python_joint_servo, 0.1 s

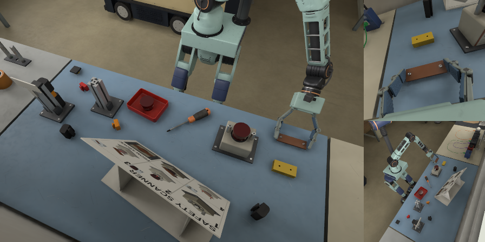R joints -66 53 8 98 -88 52 -38, 402 487 818, 77 2 -64, 2 -100 -1, 109. Torso joints 324. Base. Camera 922 234 1573, -49 -20 -84, -37 93 0
arm.servo_j([-1.145, 0.932, 0.147, 1.713, -1.533, 0.911, -0.656])
arm.gripper.move(0.109)
torso.move(0.324)
base.move(0.000, 0.000, 0.000)

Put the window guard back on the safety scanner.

arm.servo_j([-1.139, 0.893, 0.153, 1.730, -1.516, 0.914, -0.683])
arm.gripper.move(0.100)
